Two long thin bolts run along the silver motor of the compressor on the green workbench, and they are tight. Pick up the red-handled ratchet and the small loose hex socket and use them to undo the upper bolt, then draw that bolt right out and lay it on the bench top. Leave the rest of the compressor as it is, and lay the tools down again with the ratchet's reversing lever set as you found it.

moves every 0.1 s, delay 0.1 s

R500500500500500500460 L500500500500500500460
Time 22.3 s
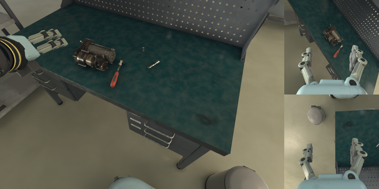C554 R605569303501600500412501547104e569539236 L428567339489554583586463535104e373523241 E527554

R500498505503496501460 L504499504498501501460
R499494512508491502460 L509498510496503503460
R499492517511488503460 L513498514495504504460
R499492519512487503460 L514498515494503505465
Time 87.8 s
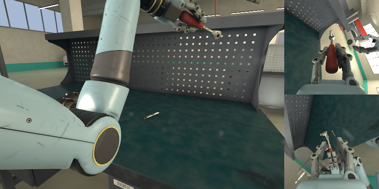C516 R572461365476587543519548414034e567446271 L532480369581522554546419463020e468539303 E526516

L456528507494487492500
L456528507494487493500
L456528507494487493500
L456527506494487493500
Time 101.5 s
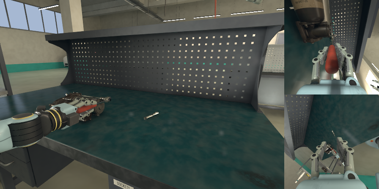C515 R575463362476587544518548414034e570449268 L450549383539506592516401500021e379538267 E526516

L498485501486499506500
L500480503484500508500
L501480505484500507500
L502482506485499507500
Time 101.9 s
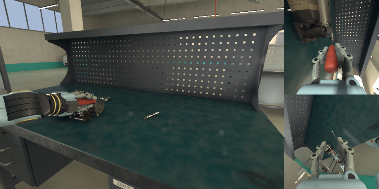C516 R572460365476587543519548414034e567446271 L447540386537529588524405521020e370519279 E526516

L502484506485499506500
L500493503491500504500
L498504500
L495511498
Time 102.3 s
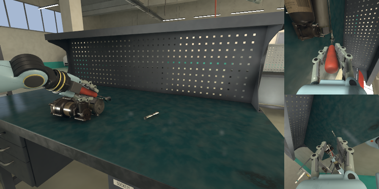C516 R575463361476587543519548414034e570449268 L451538385534546582531412537020e374520282 E526516

L494513498500500500500
L494515498502499499500
L493517497504499498500
L493519497504499498500
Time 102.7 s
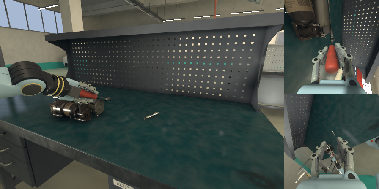C515 R575463361476587544518548414034e570449268 L451540384536539585529409530020e373520279 E526516

L493521497503499499500
L493523497503498498500
L493523497503498498500
L493522498503499498500
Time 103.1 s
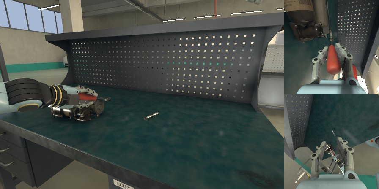C515 R575463362476587544519548414034e570449268 L450543384538527589524405518021e374526275 E526516

L493521498504499498500
L493521498504499498500
L494521497504498498500
L494520497504498498500
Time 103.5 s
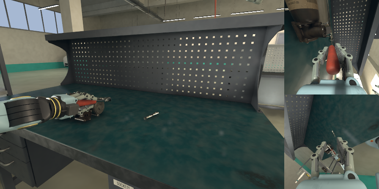C515 R575463361476587544518548414034e570449268 L450547383540515591519402508020e377533269 E526516

L494519497504499498500
L495517497
hold
hold
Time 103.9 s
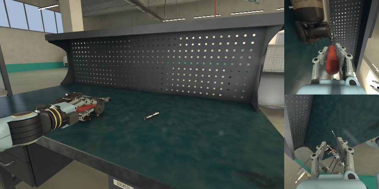C515 R575463361476587544519548414034e570449268 L450550383539506592515401500020e380539266 E526516

hold
L495505498
L496499499
L496491501493499504500
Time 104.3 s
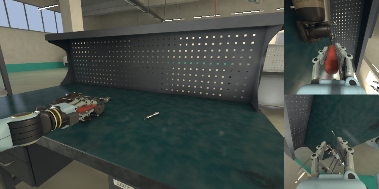C515 R575463362476587544518548414034e570449268 L450549383539508592516401502020e379537267 E526516

L497484503488499506500
R499499499 L499481504485499507500
L499482504485499506500
L500484506486499506500
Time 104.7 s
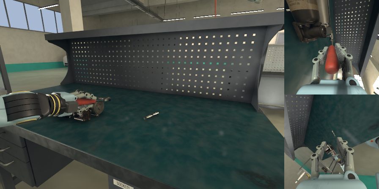C516 R572460365476587543519548414034e567447271 L447541386537528589524405520020e370518279 E526516

L501484508486499506500
L501485508487499505500
L501487507489500504500
L500492505494500503500
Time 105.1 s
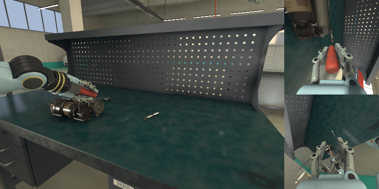C515 R575463362476587543519548414034e570450268 L451537385534550580533414540020e376520284 E526516

hold
hold
hold
L497503500
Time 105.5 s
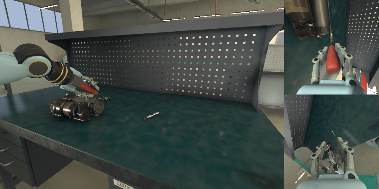C516 R575463361476587543519548414034e570450268 L451536386533554578534416543020e377522285 E526516

L496507499
L495510499
L494511500500499500500
L493510500503499499500
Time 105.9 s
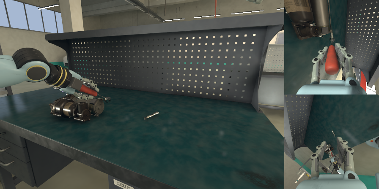C515 R575463361476587544519548414034e570450268 L451538385534551579533415541020e376520284 E526516

L493512499506499498500
R498500501 L493514498507498497500
L493516497506498497500
L493518496505499498500
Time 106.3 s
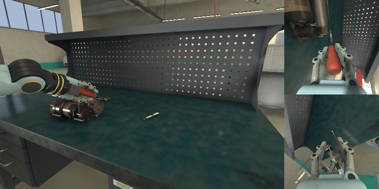C515 R575463361476587544518548414034e570450269 L450539385536539585529409530020e372519280 E526516

L493518496505499498500
L493518497505499498500
L493517497506499498500
L493517497506498497500
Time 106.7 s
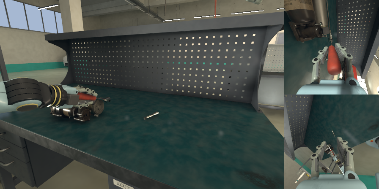C515 R575463361476587544519548414034e570451269 L450543383539527588524405519020e373524275 E526516

L494517497506498497500
L494516498506498497500
L494516498506499498500
L494515498506499498500
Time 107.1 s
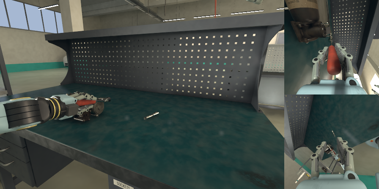C515 R575463361476587544518548414034e570451269 L450546383539513591518402506020e377533269 E526516

L495515498506499498500
L496510498
L497503499499499500500
L497493501493499503500
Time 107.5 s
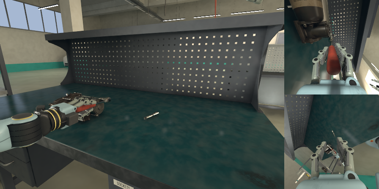C515 R575463361476587544518548414034e570450268 L450549382540505592515401498020e380538266 E526516

L497487502488499505500
R499499500 L498483503485499507500
L499483505485499506500
L500484506485499506500
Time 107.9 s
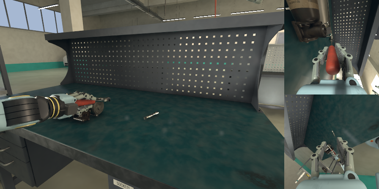C516 R572461365476587543519548414034e567447271 L447541385537525589523404517020e370519278 E526516

L500484508486499506500
L501484509486499506500
L501485510486499506500
L501486510486499506500
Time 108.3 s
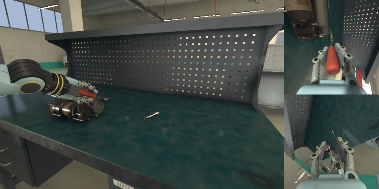C516 R575463361476587544518548414034e570449268 L451537385534549581532414539020e376520284 E526516

L502487510487499506500
L501493507491500504500
L499500503
L496504500501499500500
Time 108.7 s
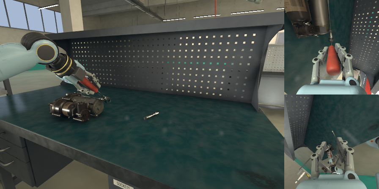C516 R575463362476587544519548414034e570449268 L452533387530564571538424552020e385527291 E526516

L495506499503499499500
L494508499505499498500
L493511497508499497500
L492514495509499497500
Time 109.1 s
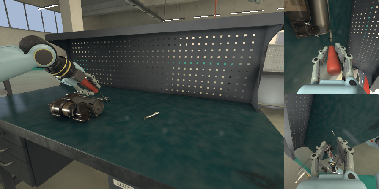C515 R575463361476587543518548414034e570449268 L452534387532557575535419546020e379523287 E526516

L493515495509499497500
L493515496508499497500
L493515496508499497500
L494515496509499497500
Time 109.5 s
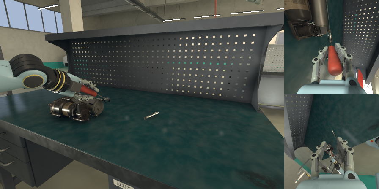C515 R575463361476587544519548414034e570449268 L451539385536542583530410532020e372518281 E526516

L494515497509499496500
L494514498509499496500
L495514498509498496500
L495513499509498496500
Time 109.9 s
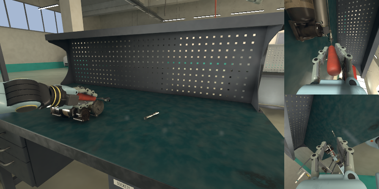C515 R575463361476587544518548414034e570449268 L450543383539526589523404518020e373525274 E526516

L495513499509499496500
L496512500510499496500
L496512500509498497500
L497508500506499498500
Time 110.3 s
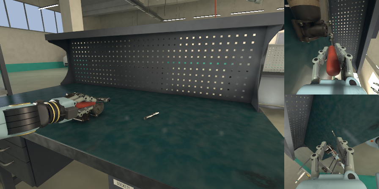C515 R575463361476587544518548414034e570449268 L450548382540509591516401502020e379536266 E526516

hold
hold
hold
L497493503494498503500
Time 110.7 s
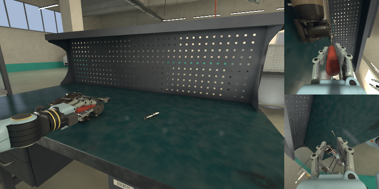C516 R575463361476587544518548414034e570449268 L450549382540505592515401499020e380538265 E526516

L498487505489499505500
L498484506486499506500
L498485506486499506500
L499485507486499506500
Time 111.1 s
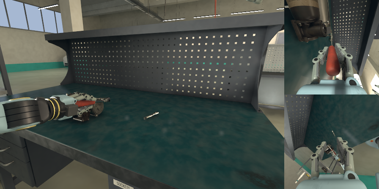C515 R575463361476587544519548414034e570449268 L450544383538523589522404516020e373523275 E526516

L500485508486499506500
L500486509487499506500
L501489507489499505500
L501493505494499503500
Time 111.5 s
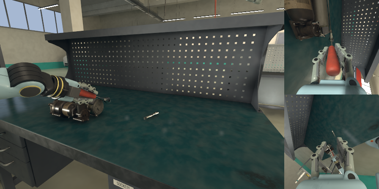C515 R575463362476587544519548414034e570449268 L451539385535546582531412536020e375520283 E526516

hold
hold
hold
L499499500500500500526
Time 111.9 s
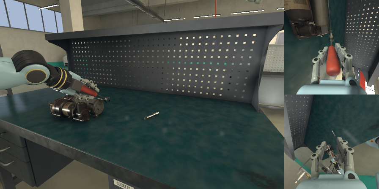C516 R575463361476587544519548414034e570449268 L451537385534549580533414539020e376521283 E526516

L499499498
L500499498
hold
hold
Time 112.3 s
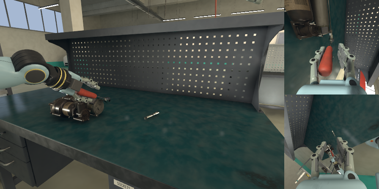C516 R575463361476587543518548414034e570449268 L451537384534550580533414539046e376520283 E526516

hold
hold
hold
L498505497506497497500
L497511495513493494500
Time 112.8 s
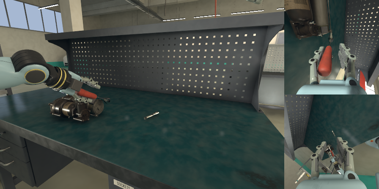C516 R575463361476587543518548414034e570449268 L451537385533548581532413539046e375520282 E526516

L497513493515491494500
L497512495514489494500
L498511496513487495500
L498510498512485495500
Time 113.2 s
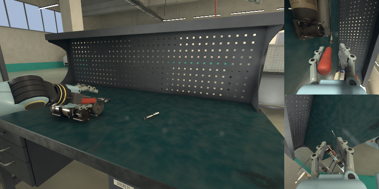C516 R575463361476587543519548414034e570449268 L450543383525528593519405523046e382538271 E526516

L498508499511484496500
L498508499510484496500
L498508500509483496500
L498508500508483496500
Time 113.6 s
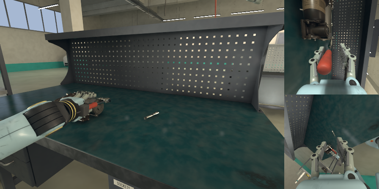C516 R575463361476587543519548414034e570449268 L449547382504512599508401511046e402557261 E526516

L499507500508483496500
L499506500507484497500
L500504500505490498500
L500501500502496499500
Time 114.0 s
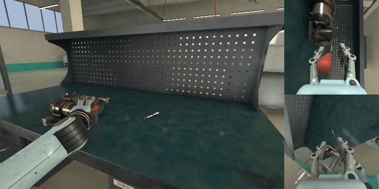C516 R575463361477587543519548414034e570449268 L448550382481502598501400502046e421565258 E526516

hold
hold
L503503507497494499500
L506507513495488498500
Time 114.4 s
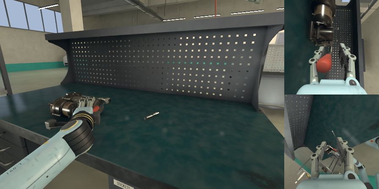C516 R575463361476587543519548414034e570449268 L448551383478501598500400501046e424565259 E526516

L509506516494486497500
L509505516493487497500
L509502515493488497500
L509500514494489497500
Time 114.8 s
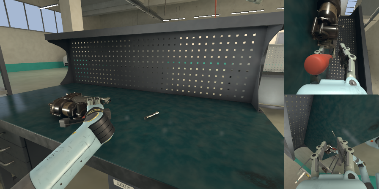C516 R575463361477587544519548414034e570449268 L451554390460511591495401510046e442565269 E526516

L510498514494488497500
L512497514495487497500
L515494512497485498500
L518492511499484500500
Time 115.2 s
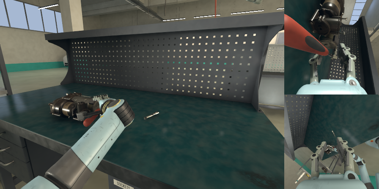C516 R575463361477587544519548414034e570449268 L456553396444520581488402516046e457559280 E526516

L519491512501484501500
L516494511502486502500
L509496507502491502500
hold
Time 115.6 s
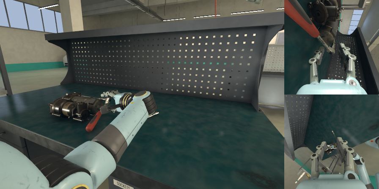C516 R575463362477587544518548414034e570449268 L463550401427517566487401511046e469548292 E526516

hold
hold
hold
R500503500e501506502 L500499500e500504500
